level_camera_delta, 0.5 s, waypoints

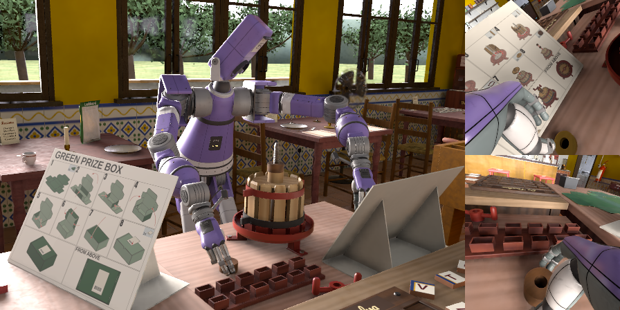R 4 594 1238, 40 91 4, 10 0 -100, 72, tips 15 3 125, 24 90 126, 6 90 126, -10 40 66. L 442 513 1504, 0 100 0, -10 0 100, 30, tips 15 -24 125, 23 -69 125, 6 -69 125, -10 -40 66. Base. Camera 616, 1 22 98, 100 -3 0

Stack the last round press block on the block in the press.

R499500500500500500474t500513500i500486500m500487500r500500499 L500500500500500500501t500500500i499501500m499500499r500500499 B500500500
